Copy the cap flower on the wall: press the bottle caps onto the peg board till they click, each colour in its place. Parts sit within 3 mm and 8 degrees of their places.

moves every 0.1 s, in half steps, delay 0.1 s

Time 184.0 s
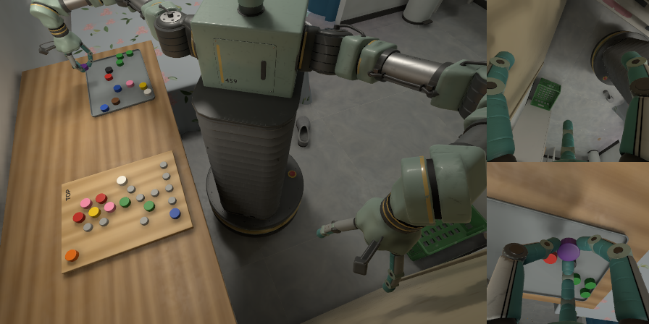C558 R327677481500600500488500599026t500480646i519511646m482511646e393613504 L554632288500600500403500523142t500582647i571459647m429459647e606584335

R562496370
R565496370500506500500
R568498373499506501500
R572498375499508501500e474520478
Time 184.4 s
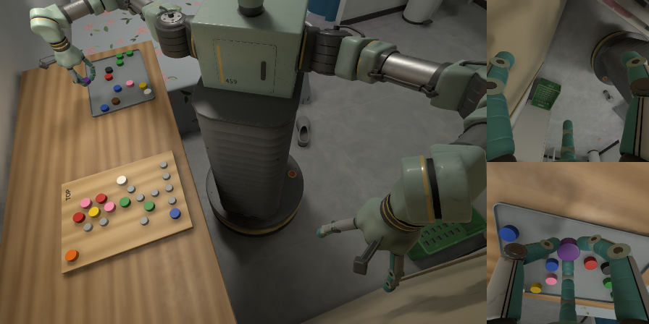C558 R337677459500600501491499600026t500480646i519511646m482511646e391616502 L554631288500600500403500523142t500582647i571459647m429459647e606583335

R573498376497508500500e467524471
R575498378499508499500e459526462
R579496379499508499500e453524453
R580496381499508499500e448522445
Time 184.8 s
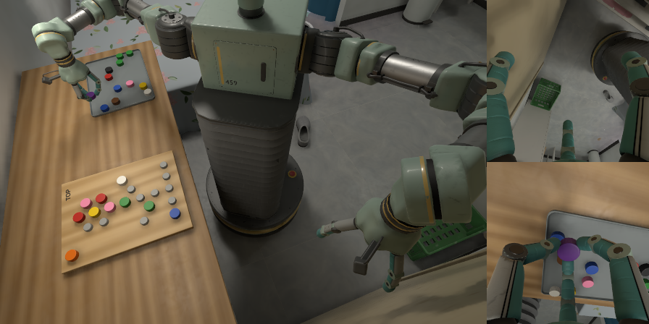C558 R349677438500600500496500600026t500480646i519511646m482511646e386620497 L555631288500600500403500523142t500582647i571459647m429459647e605584335

R583496384500508500500e443518436
R584498385500508500500e437516424
R588498387500508500500e435516413
R590496388
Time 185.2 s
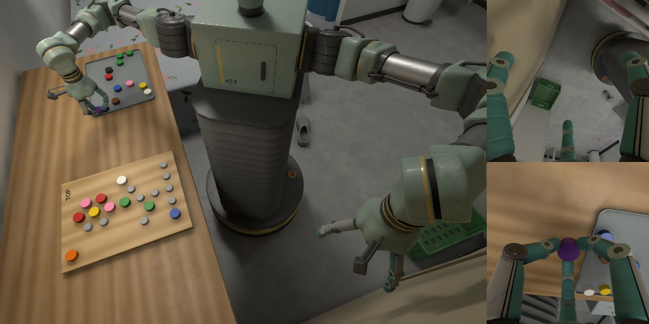C558 R362677419500600501500499600026t500480645i519511646m482511646e376622485 L555632288500600500403500523142t500582647i571459647m429459647e606584335

R593496391499506499500
R594496393499508499500
R595496394499508499500
R598496394499508499500
